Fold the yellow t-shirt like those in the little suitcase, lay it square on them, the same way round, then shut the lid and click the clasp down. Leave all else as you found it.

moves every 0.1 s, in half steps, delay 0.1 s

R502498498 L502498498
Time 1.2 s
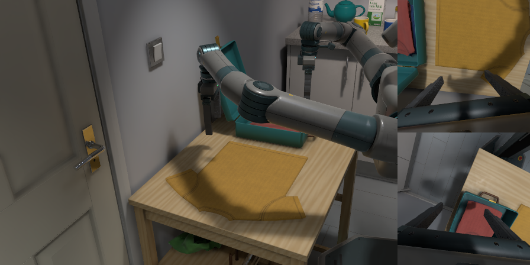C528 R603684657500600500474500403128e663639712 L502680591500600500474500403128e534624513

R501498496
R498498492500502500497 L501498496500502500497
R496498484500506500500 L499498494500506500500
R493498477500510500497 L496498493500510500496
R486498466500516500500 L491498490500516500500
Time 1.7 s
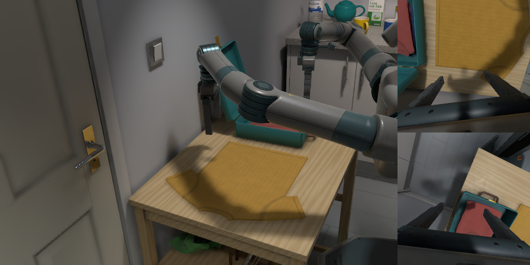C528 R602684656500600500473500404125e662639712 L501680591500600500473500404125e534624513

R480498457500520500495 L489500488500520500495
R474498449500526500500 L484500485500524500500
R468498442500532500494 L481500482500530500494
R463498435500536500500 L479500480500534500500
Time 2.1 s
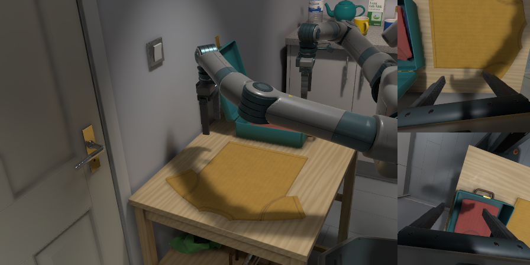C528 R599684651500600500463500407117e655636711 L500680590500600500464500407116e534624513

R457500430500540500495e412462475 L477502479502536502494
R451500429500540502500 L476504477502538502500
R448500432500542502494 L474504477500540500494
R446500434500542502500 L474506477500542500500
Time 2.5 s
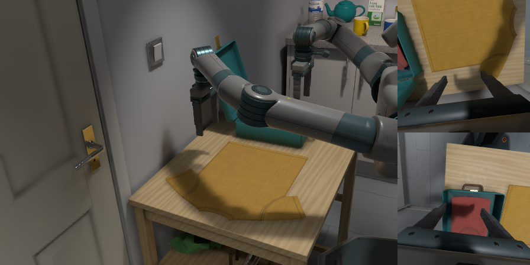C528 R592684640501600500444501417106e641630708 L496681587500600500446500416104e533626511

R445502439500542500495 L475506479500540500494
R442504442498542500500 L474508477500540500500
R440502444498542500494 L472508478500540502494e496508501
R439502446498542502500 L472510476500540502500e496504501
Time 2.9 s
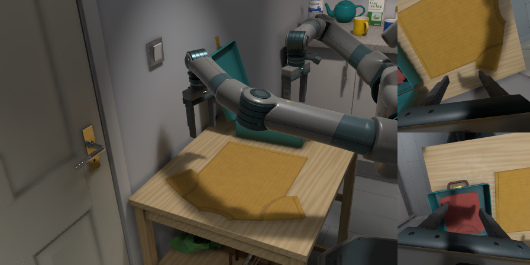C528 R583685631501600501426501432095e627626702 L491682584501600500428501430092e532628510

R437502451500542502495 L472510478500540502494
R436504455500542502500 L472510476500540500500
R435504457500542502494e439482458 L470512478500540500494
R436504461500542502500 L470514478500540500500
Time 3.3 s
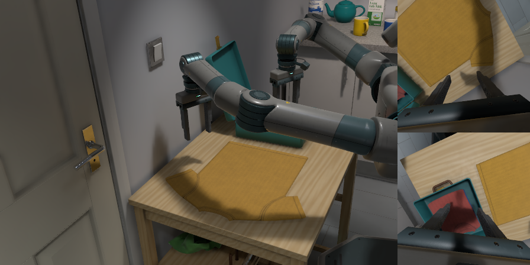C528 R573686623500600500412501452084e615622696 L486684580500600500414500448080e532629509

R434504464500542502494 L472514478500542500494
R431504467500542500500 L472514478500542502500
R427504469500542500495 L470514476500540502494
R420504473500542500500 L470514476500540502500
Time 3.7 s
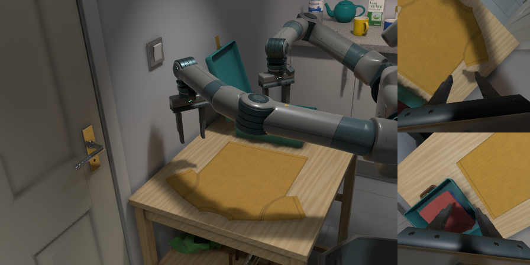C528 R562686617501600500403501474072e606620689 L481686577501600500405501470068e531631509

R413504477500542502494e449496454 L470516476500540500497
R407506480500542502500e449498454 L470518478500540500500
R404508483500542502494e448500450 L470520478500540500500
R403510487500542502500 L470522478500540502500
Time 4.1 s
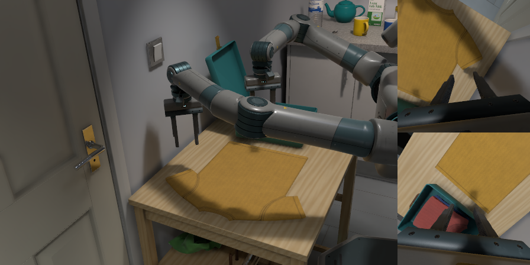C528 R548688614501600500400501497061e597619682 L476689574501600500400501492059e531633509

R406512491501542504495 L468528478500540502495
R411516498501542504500 L468534478500540502500
R417518505500542502500 L468540478500540500500
R427528511500538502500 L468544478500540500500
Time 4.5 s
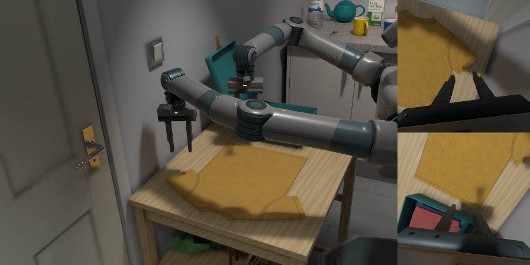C528 R532690612501600500402501521050e590620674 L471694570500600500401500515054e531636510

R436542515500532502500 L468546478500538500497
R446556516500526502500 L473544482498534502500
R455562518500522502500 L476542483498530502500
R467560516500518502500 L480534486500526502500
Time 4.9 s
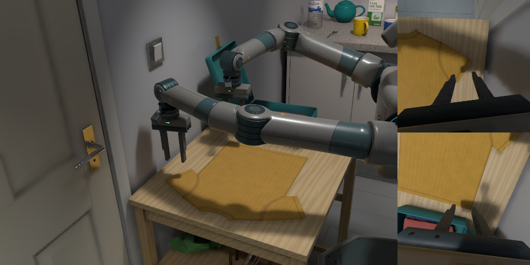C528 R521696615501600500408501540050e585624670 L465701567501600500407501536051e530641513

R474554514500516502500e486528493 L485528487500522502500
R482542510500512502500 L490520490500516500500
R487528507500508502500 L494512491500510500500
R493516504 L499506494500506500500
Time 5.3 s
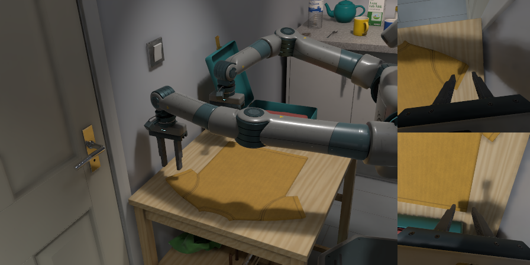C528 R516705617501600500412501548050e582629669 L462707566501600500412500548051e531644515

L501502496
hold
hold
hold
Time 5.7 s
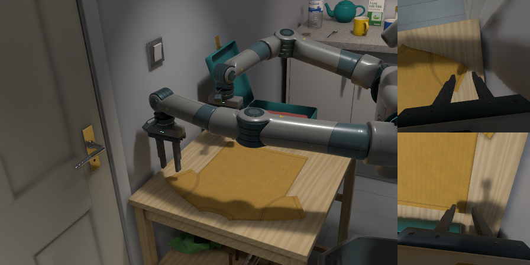C528 R515708618500600500413500550050e582630669 L461708565501600500413501550051e531645517

hold
R502498500
L507498496
R504496499 L509496496
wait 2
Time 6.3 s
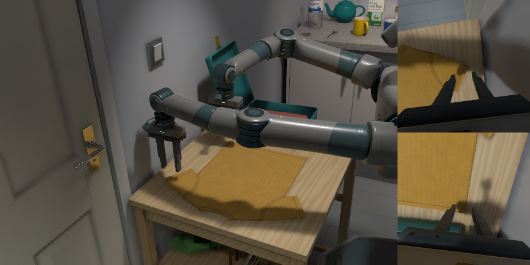C528 R515708618500600500413500550050e582630669 L461708565501600500413501550051e531645516

hold
hold
R502500500 L506502499
R502504500 L506504499
R504510499 L505510497
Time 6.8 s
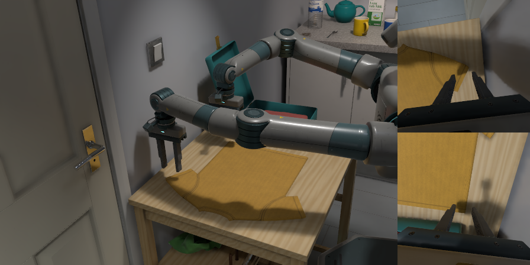C528 R515708618500600500413500550050e582630670 L461708565501600500413501550051e531645515

R504516499 L503516497
R504520499 L503520497
R504522499 L506522499
R504522499 L506522499
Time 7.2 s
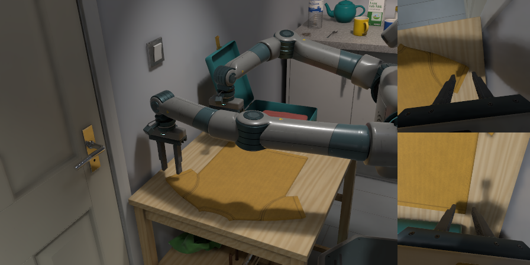C528 R515710618500600500413500550050e582631670 L461710565501600500413501550051e530646515

R502520500 L505522497
R502520502 L505520497
R504522501 L505522497
R504522501 L503522497e504510507
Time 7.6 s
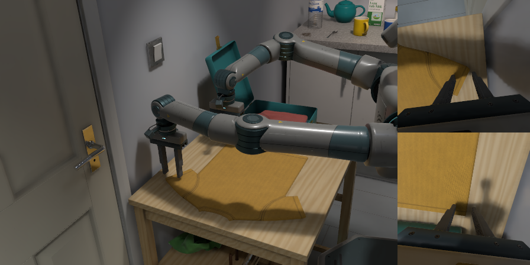C528 R516714618500600500413500550050e582633670 L462714565501600500413501550051e530649514

R504520501 L503520497
R502516500 L503516497
R502510500 L503510497
R502506500
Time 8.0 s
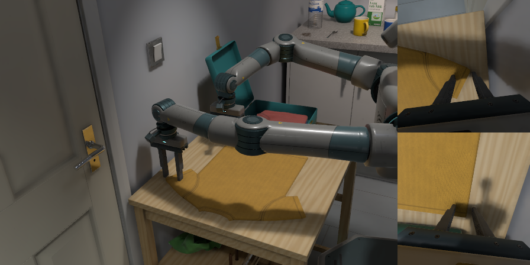C528 R516717618500600500413500550050e582635671 L462717565501600500413501550051e530650513

hold
hold
R504506499 L505506497
R505504497500500500495 L507506496500500502494
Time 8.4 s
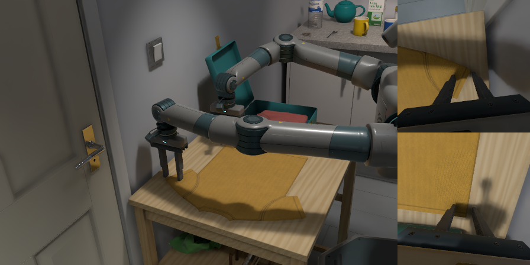C528 R516717618500600500413500550050e582635671 L462717565501600500413501550051e530650514

R507504496 L509504496
R507504496500500500492 L507504496500500502492
R507504496 L509504496
R507504496502500502495 L507504496500500500497
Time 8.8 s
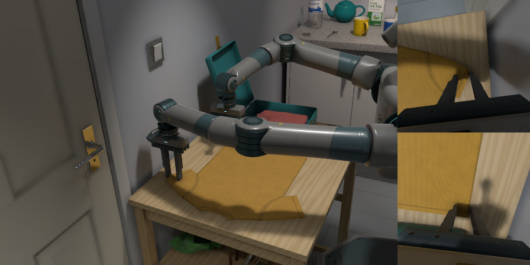C528 R517717618501600499413501550039e582636671 L463717564500600500413500550037e529649511

R509502496 L509504496
R507504496502500500493 L509504496500500500494
R507504496500500500500 L509504494
R507504496500500500497 L507504494502500500496
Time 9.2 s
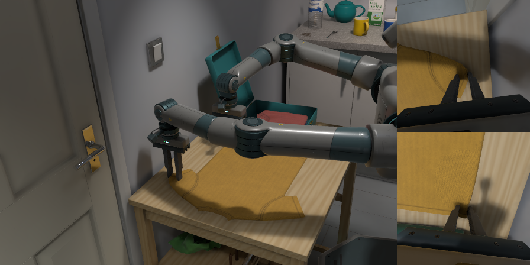C528 R518717617500600500413500550027e582635671 L464717564500600500413500550028e529649509

R509504496 L509504494
R509504496500500500494 L509504496500500500495
L509504496
R507504496500500500496 L509504496500500500495
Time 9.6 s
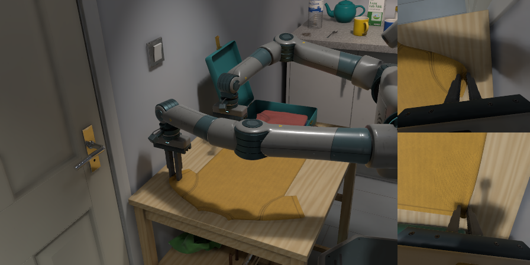C528 R518717617500600500413500550018e582635671 L465717563500600500413500550019e529649507

R507504496 L509504496
R507504496500500500495 L507504494500500500496
R509504496 L509504494
R507504496500500500497 L507504496500500500497
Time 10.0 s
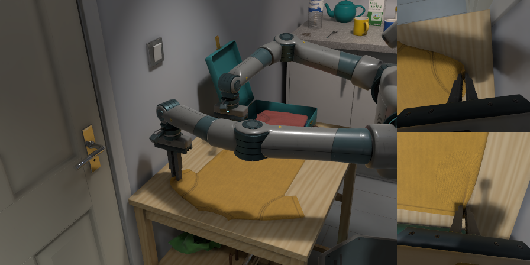C528 R519717616500600500413500550008e582635672 L465717563500600500413500550009e528649505

R509504496 L509504496
R507504496502500500504 L509504496500500500503
R507504496
hold
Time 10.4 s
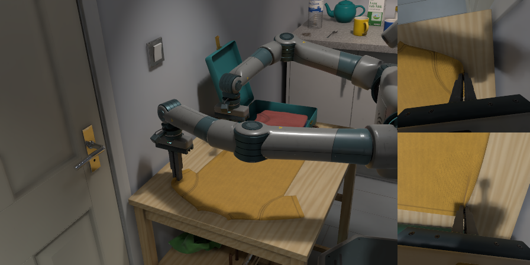C528 R520717616500600500413500550006e583635672 L466717562500600500413500550005e528649504

R504504499500500500497
L503504497500500500495
hold
hold
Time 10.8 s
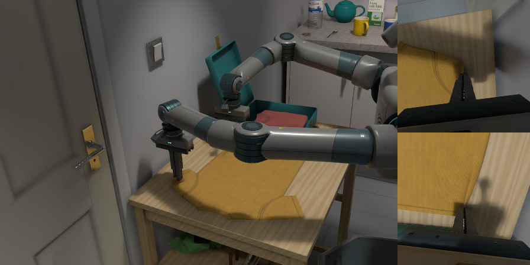C528 R520717616500600500413500550003e583635672 L467717562500600500413500550003e528649503

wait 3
R502498500 L503498497
R504494499 L503490497
R504490499502500502500 L505480497502500502500
R504486499503500503500 L507472496
R506484499503500505500 L511462493503500505500
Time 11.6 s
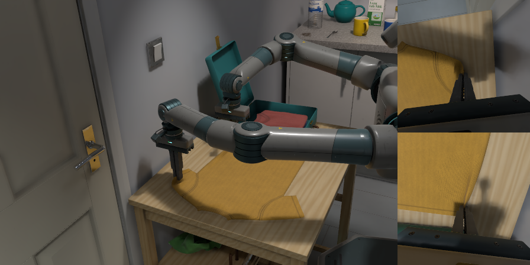C528 R520717616500600500413499550003e583634672 L467716562500600500413500550003e528649502

R507484496503500505500 L515456493503500505500
R507482496504500507500 L518450490504500507500
R509480494504500507500 L524446486506500507500
R513478493504500509500 L533440482506500509500e502466438
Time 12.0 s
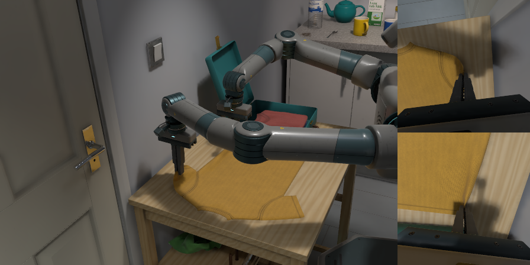C528 R521715615497600502413496550003e584632672 L468710561497600502413496550003e528645496

R515478493507500511500 L540436479507500511500
R518480490507500511500 L548440475507500511500
R520482489507500511500 L553444470507500511500
R520482489507500511500 L556452469507500511500
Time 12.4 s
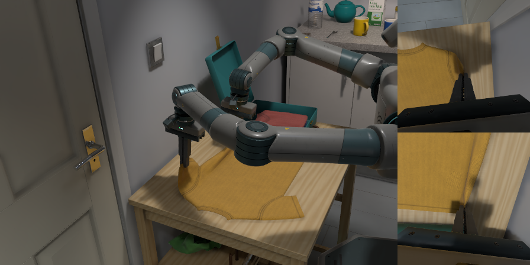C528 R523711614490599506414489550003e585629673 L475699557489599505414488550003e528639484

R520484489507500513500 L560456468507500511500
R522488489507500513500 L562464465507500511500
R522490489507500513500e503480495 L564472465506500509500
R522492489507500511500 L565480463508500508500
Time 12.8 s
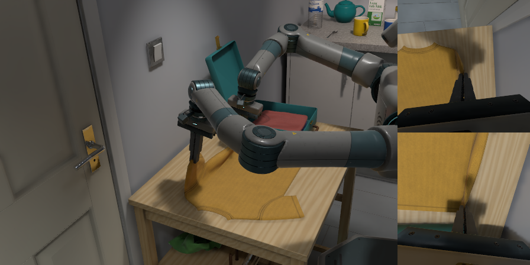C528 R527709612484598509415481549003e586626673 L484693552483598509415480549003e530636470

R522494487507500511500 L568486464509500510500e522496425
R524496486507500511500 L568494464507500511500e524498425
R522498489507500513500 L566500464507500511500
R522500489507500513500 L566506464507500511500
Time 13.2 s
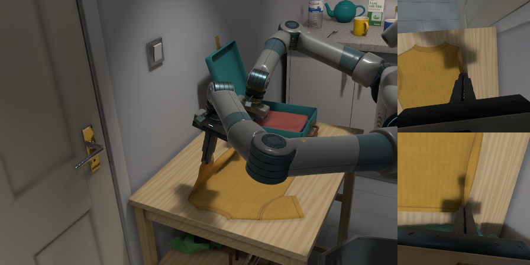C528 R530708610478597513416474548003e587623673 L494691546476596513416473548003e534635457

R520502489507500513500 L564512465507500511500
R520504489507500513500 L562520467507500511500
R518504490507500513500 L558526468507500511500
R519506492507500513500 L557534471507502511500
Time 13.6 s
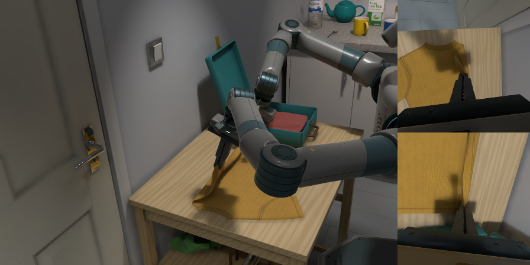C528 R532709609472594517418467547003e586622672 L503693541471594516418467547003e538637447

R517508492507500511500 L553540471507502511500
R517508492507500511500 L548544475507500511500
R513510493507500511500 L544548476507500511500
R511510495507500511500 L537548481506500509500
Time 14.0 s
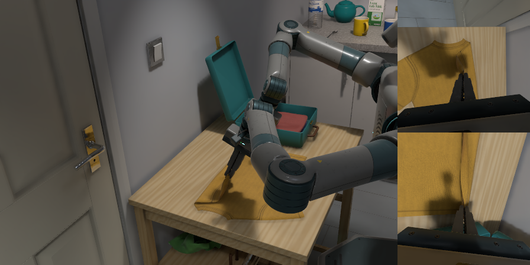C528 R535710607465591520421459546003e585622670 L512700536464591520421459545003e541641438

R509510496507500511500 L531548485506500509500e515528474
R508508498504500509500 L522544489504500509500e510528481
R506506499504500509500 L517540494504500507500e507526486
R504506501504500507500e492502492 L513534495503500505500
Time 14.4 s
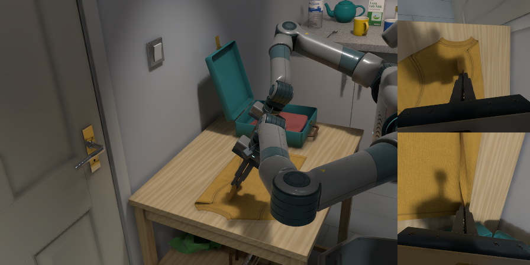C528 R536712606460589523423454544003e583622668 L516708533460588523423453544003e544646433

R504504501503500505500 L510526498503500505500
R502502500 L506516499
R502502500 L504512499
R502500500500500502500 L502506500500500502500
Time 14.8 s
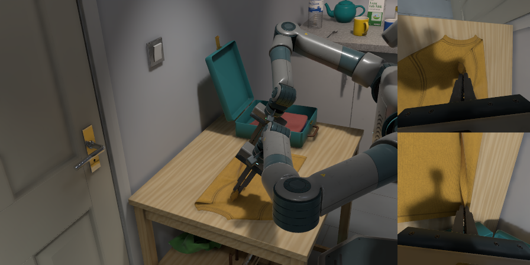C528 R537713606458587525425451543003e582622667 L518712533458587525424451543003e544649432

hold
R502498502
hold
hold
hold
